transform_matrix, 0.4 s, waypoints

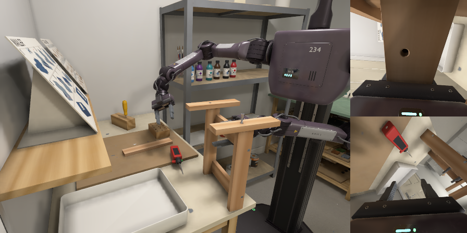R 502 -410 221, 39 70 -60, -55 70 45, 66. L 503 -91 259, 95 -32 -2, -1 1 -100, 59. Base. Camera 1006 320 574, -57 -74 -36, -79 61 -1
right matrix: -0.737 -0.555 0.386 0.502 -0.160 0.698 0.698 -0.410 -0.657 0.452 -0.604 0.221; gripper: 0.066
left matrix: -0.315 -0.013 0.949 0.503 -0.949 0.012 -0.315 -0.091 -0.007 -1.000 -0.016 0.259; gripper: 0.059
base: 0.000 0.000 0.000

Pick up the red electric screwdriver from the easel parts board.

right matrix: -0.371 -0.829 0.419 0.472 -0.326 0.539 0.777 -0.406 -0.870 0.151 -0.470 0.133
left matrix: -0.311 -0.002 0.950 0.501 -0.950 0.034 -0.311 -0.094 -0.032 -0.999 -0.012 0.250; gripper: 0.049
